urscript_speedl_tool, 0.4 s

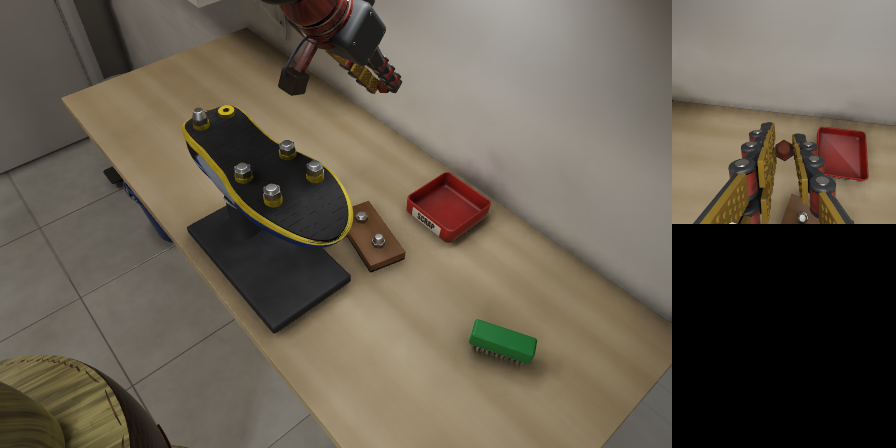R 62 398 618, 42 77 49, 76 0 -65, 17. Camera 632, 0 75 66, 100 1 0

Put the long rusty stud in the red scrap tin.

speedl(in_tool([-0.017, 0.155, 0.163, 0.00, -0.18, -0.01]), a=5)
rq_move(230)
